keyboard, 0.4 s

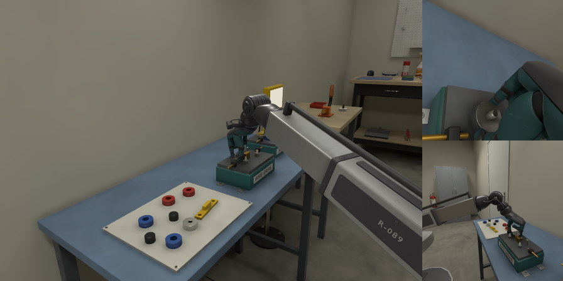R 78 367 952, 0 100 0, -39 0 92, 16, tips 15 21 122, 15 71 123, 7 32 70, -8 28 64, -17 31 56. Base. Camera 1255, -1 31 95, 100 2 0

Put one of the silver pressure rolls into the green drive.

> a1 z4 thumb 0 -6 0 index 0 4 0 ring 0 2 0
